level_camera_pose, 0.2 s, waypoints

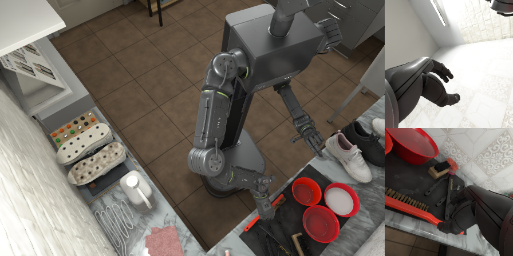R 314 1197 255, 0 100 0, 45 0 -89, 22, tips 13 15 105, 13 63 105, 5 37 63, -8 34 56, -18 33 50. L 498 970 431, 35 -7 -93, 55 82 15, 34, tips 13 -16 104, 20 -63 106, 5 -62 105, -8 -34 56, -18 -33 50. Base. Camera 1271, 0 87 49, 100 0 0
R579799314500600500545500411022t500500500i500500500m500500500r500500500l500500500 L624743358535493407555582515034t500500500i500500500m500500500r500500500l500500500 B500500500

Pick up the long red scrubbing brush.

R579806313499600500546500411022i501500500 L625742358535493407555582515034i500500499
